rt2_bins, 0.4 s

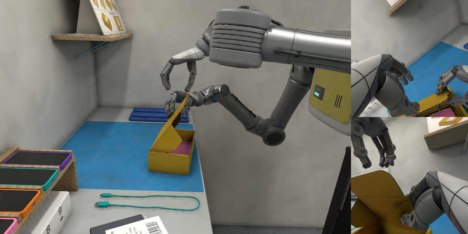R 601 -168 998, 35 80 -48, 84 -4 53, 14, tips 15 26 135, 26 56 136, 6 57 136, -12 55 132. L 587 -115 1116, 12 -1 -99, -99 5 -12, 49, tips 13 -18 134, 25 -83 135, 7 -83 135, -11 -84 132. Base. Camera 591 745 1316, 0 -94 -34, -100 -1 3

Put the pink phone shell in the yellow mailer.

0 128 128 128 128 128 128 231 128 128 128 128 128 128 128 128 128 128 128 128 138 126 108 127 128 110 135 128 128 128 128 128 128 128 128 128 128 128 128 128 128 128
